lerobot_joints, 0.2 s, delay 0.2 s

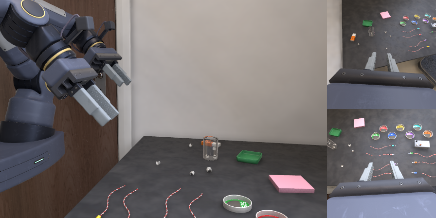R joints -15 15 9 122 106 -24 68, 483 -91 183, 65 16 -74, 23 -97 -1, 45. L joints 91 -61 43 143 80 65 87, 352 225 220, 74 -10 -67, -13 -99 0, 29. Torso joints 463. Camera 772 -580 291, -34 93 -17, 94 34 1
{"right_j1.pos": -15.1, "right_j2.pos": 14.7, "right_j3.pos": 9.1, "right_j4.pos": 121.7, "right_j5.pos": 105.9, "right_j6.pos": -24.1, "right_j7.pos": 67.6, "right_grip.pos": 41, "left_j1.pos": 90.7, "left_j2.pos": -61.4, "left_j3.pos": 42.9, "left_j4.pos": 143.2, "left_j5.pos": 79.8, "left_j6.pos": 65.3, "left_j7.pos": 87.2, "left_grip.pos": 26, "t1.pos": 462.8}

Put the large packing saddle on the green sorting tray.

{"right_j1.pos": -13.7, "right_j2.pos": 13.2, "right_j3.pos": 9.0, "right_j4.pos": 122.6, "right_j5.pos": 107.6, "right_j6.pos": -23.3, "right_j7.pos": 64.8, "right_grip.pos": 41, "left_j1.pos": 91.1, "left_j2.pos": -61.1, "left_j3.pos": 45.0, "left_j4.pos": 143.0, "left_j5.pos": 81.3, "left_j6.pos": 64.5, "left_j7.pos": 86.8, "left_grip.pos": 26, "t1.pos": 462.8}
